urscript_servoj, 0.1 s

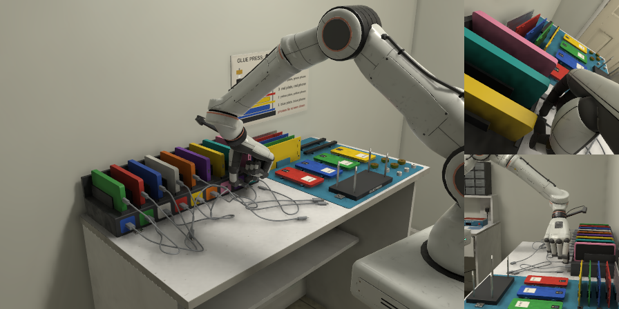R joints -15 45 82 -61 68 104, 737 46 26, 10 6 -99, 15 -99 -4, 1, tips 26 51 155, 26 82 157, 9 64 89, -14 61 79, -32 59 72. Torso joints 518. Base. Camera -288 748 572, 79 -51 -34, -55 -84 -2
servoj([-0.2536, 0.7906, 1.4366, -1.0638, 1.1948, 1.8119])
rq_move(253)
set_thumb([0.026, 0.051, 0.155])
set_index([0.026, 0.082, 0.157])
set_middle([0.009, 0.064, 0.089])
set_ring([-0.014, 0.061, 0.079])
set_little([-0.032, 0.059, 0.072])
set_torso([0.518])
set_base([0.000, 0.000, 0.0000])

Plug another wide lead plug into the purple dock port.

servoj([-0.2519, 0.8002, 1.4197, -1.0639, 1.1980, 1.8072])
rq_move(255)
set_thumb([0.027, 0.065, 0.148])
set_index([0.028, 0.069, 0.150])
set_ring([-0.015, 0.061, 0.080])
set_little([-0.031, 0.059, 0.072])
set_base([0.000, 0.000, 0.0001])
